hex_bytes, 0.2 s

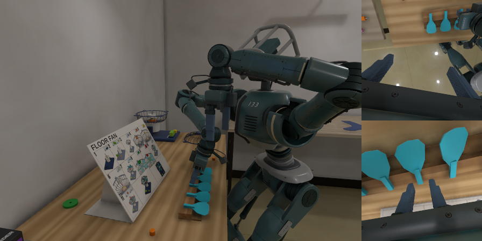R 51 443 820, -31 95 6, -18 1 -98, 30. L 109 176 610, 0 100 0, 51 0 86, 110. Base. Camera 507, 0 23 97, 100 0 0

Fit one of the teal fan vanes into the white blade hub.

8048028127FA809811BA9800800800800800800000800800800
